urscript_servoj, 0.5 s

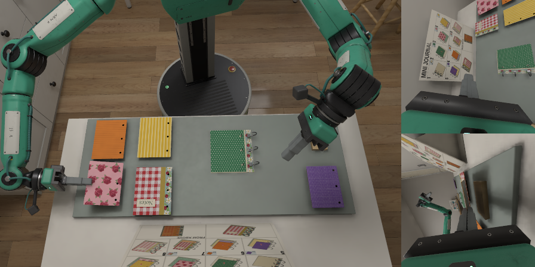R joints 39 70 -51 59 -24 84 -15, 575 -543 69, 28 92 -28, -8 -27 -96, 1. L joints 70 17 -41 82 -107 83 -74, 727 12 287, 28 -64 -71, -73 34 -59, 0. Torso joints 605. Base. Camera 883 -230 953, -38 8 -92, 29 96 -4
servoj([0.6834, 1.2191, -0.8831, 1.0339, -0.4187, 1.4678, -0.2658]) # right
rq_move(254) # right
servoj([1.2241, 0.2981, -0.7190, 1.4266, -1.8633, 1.4542, -1.2959]) # left
rq_move(255) # left
set_torso([0.605])
set_base([0.000, 0.000, 0.0000])

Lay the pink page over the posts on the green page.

servoj([0.6552, 1.2847, -0.9118, 1.4120, -0.3833, 1.1592, -0.1767]) # right
rq_move(255) # right
servoj([1.2244, 0.2977, -0.7190, 1.4258, -1.8634, 1.4540, -1.2962]) # left
